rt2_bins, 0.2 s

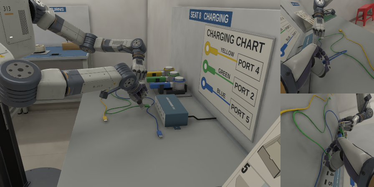R 629 -3 32, 49 15 -86, -25 97 2, 4, tips 18 33 107, 18 59 108, 6 45 62, -10 43 56, -22 42 50. L 554 197 53, -18 -21 -96, -32 94 -15, 0, tips 18 -38 106, 19 -52 109, 7 -45 64, -10 -43 57, -22 -42 51. Base. Camera 711 -848 435, -10 92 -38, 99 11 -1

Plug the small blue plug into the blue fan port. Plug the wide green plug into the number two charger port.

0 134 133 125 123 126 133 254 128 128 128 128 128 128 128 128 128 128 128 128 128 128 128 134 128 126 128 126 126 255 128 128 128 128 128 128 128 128 128 128 128 128 128 128 128 128 128 128
